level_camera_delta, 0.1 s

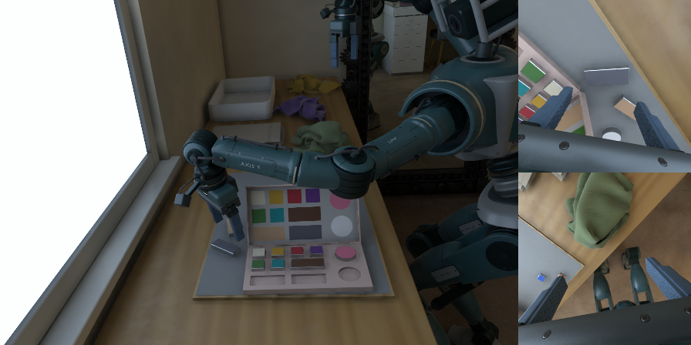R 244 293 1328, 0 100 0, 64 0 77, 110. L -114 534 806, 14 98 9, -57 0 82, 86. Base. Camera 605, -4 45 89, 100 8 0

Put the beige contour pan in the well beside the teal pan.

R500500500500500500500 L489500529502519496500 B500500500
